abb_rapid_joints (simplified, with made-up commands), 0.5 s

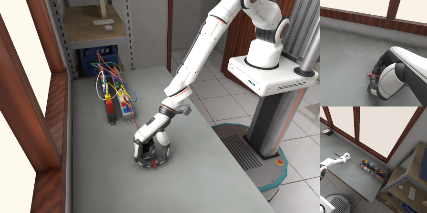R joints -20 53 89 -43 -11 83, 750 343 -1, 1 47 -88, 100 -3 0, 0, tips 24 52 154, 26 78 156, 9 62 103, -14 57 93, -30 55 83. Torso joints 566. Base. Camera 882 820 651, -25 -76 -61, -95 31 0
MoveAbsJ [-20.5,52.6,89.4,-42.7,-11.4,82.7], v10, fine, tool0;
g_MoveTo 0.0;
Set_thumb [24.5,51.9,154.1];
Set_index [26.1,78.0,156.1];
Set_middle [9.4,61.7,103.2];
Set_ring [-13.8,56.8,92.7];
Set_little [-30.2,55.4,83.1];
Set_torso [565.7];
Set_base [0.0,0.0,0.0];

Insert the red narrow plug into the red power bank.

MoveAbsJ [-20.4,50.8,90.0,-48.2,-10.5,87.7], v50, fine, tool0;
g_MoveTo 0.5;
Set_thumb [25.6,57.2,151.7];
Set_index [27.0,73.6,153.8];
Set_middle [9.5,61.7,94.0];
Set_ring [-13.7,57.7,84.5];
Set_little [-29.8,57.3,76.0];
